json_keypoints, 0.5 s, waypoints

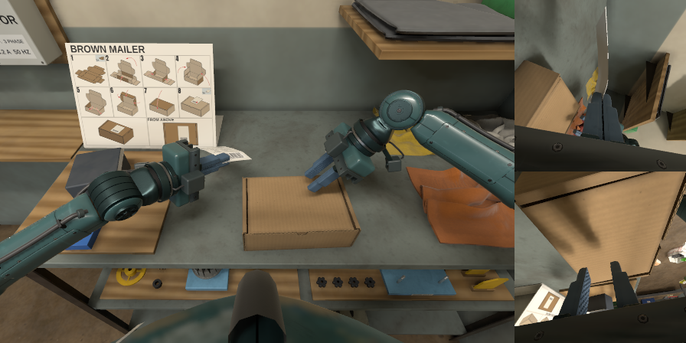R 467 -120 121, 0 57 -82, -100 -4 -2, 28. L 488 73 159, 68 -68 -28, 25 -14 96, 0. Base. Head 0 46. Camera 110 0 513, 70 0 -72, 0 -100 0
{"right": {"points": [467.3, -188.4, 219.1, 491.0, -118.7, 121.4, 443.2, -120.5, 120.3]}, "left": {"points": [406.5, 154.5, 192.3, 490.4, 71.4, 168.9, 485.4, 74.2, 149.7]}, "base": [0.0, 0.0, 0.000], "head": [0.000, 0.799]}

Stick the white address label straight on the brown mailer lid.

{"right": {"points": [467.2, -188.6, 218.7, 491.0, -118.8, 121.0, 443.1, -120.6, 119.8]}, "left": {"points": [393.4, 126.0, 171.9, 445.5, 18.1, 159.7, 441.7, 20.3, 140.2]}, "head": [0.002, 0.798]}
